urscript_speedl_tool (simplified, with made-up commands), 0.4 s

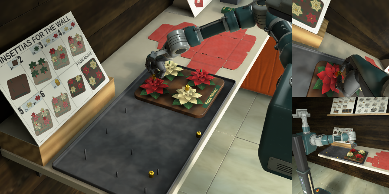R 33 866 1304, 0 100 1, -63 -1 77, 4, tips 17 33 106, 19 59 109, 6 45 63, -10 42 56, -22 41 51. Base. Camera 955, 0 60 80, 100 1 0

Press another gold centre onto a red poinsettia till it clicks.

speedl(in_tool([0.000, 0.001, 0.007, 0.00, 0.00, 0.00]), a=5)
rq_move(255)
set_thumb([0.000, 0.000, 0.000])
set_index([0.000, 0.000, 0.000])
set_middle([0.000, 0.000, 0.000])
set_ring([0.000, 0.000, 0.000])
set_little([0.000, 0.000, 0.000])
set_base([0.000, 0.000, 0.000])
